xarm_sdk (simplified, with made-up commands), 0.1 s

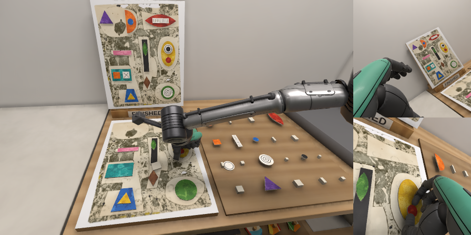R 529 -96 17, 0 -1 -100, 85 -52 0, 9, tips 18 30 107, 18 62 108, 7 44 66, -10 42 59, -21 41 53. L 355 363 303, 49 -45 -75, -72 26 -64, 96, tips 15 12 123, 21 -106 124, 4 -106 125, -13 -107 122, -28 -104 102. Base. Head -9 26. Camera 166 -14 423, 80 -14 -58, -15 -99 3
right.set_servo_cartesian([528.9, -96.1, 16.8, 179.7, 0.2, 58.8])
right.set_gripper_position(76)
right.move_thumb(17.8, 29.7, 106.5)
right.move_index(18.1, 62.3, 107.6)
right.move_middle(6.7, 44.3, 65.9)
right.move_ring(-9.6, 41.7, 59.1)
right.move_little(-21.5, 41.0, 53.5)
left.set_servo_cartesian([355.2, 362.7, 303.4, -139.5, -11.3, -119.4])
left.set_gripper_position(850)
left.move_thumb(15.1, 12.0, 123.1)
left.move_index(21.1, -105.7, 124.2)
left.move_middle(4.0, -106.2, 125.3)
left.move_ring(-12.5, -106.9, 121.5)
left.move_little(-28.1, -104.4, 102.2)
base.move(0.0, 0.0, 0.0)
head.move(-8.9, 26.0)

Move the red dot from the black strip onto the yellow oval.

right.set_servo_cartesian([528.9, -96.8, 15.6, 180.0, 0.1, 58.5])
right.set_gripper_position(75)
right.move_thumb(17.3, 29.2, 106.5)
right.move_index(18.2, 62.3, 107.6)
right.move_middle(6.7, 44.3, 65.8)
right.move_ring(-9.7, 41.8, 59.0)
right.move_little(-21.2, 41.0, 53.4)
left.set_servo_cartesian([355.3, 362.5, 303.4, -139.5, -11.3, -119.4])
